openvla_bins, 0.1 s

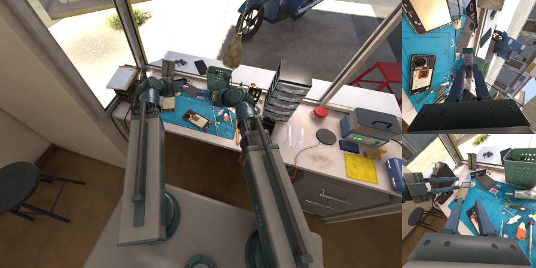R 9 -182 792, -57 -26 78, 81 -3 58, 30. L -98 -231 850, 38 -26 89, -4 -96 -26, 20. Camera 761, 0 -53 -84

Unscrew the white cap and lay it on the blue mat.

114 122 129 128 125 129 84 121 127 129 131 127 136 38
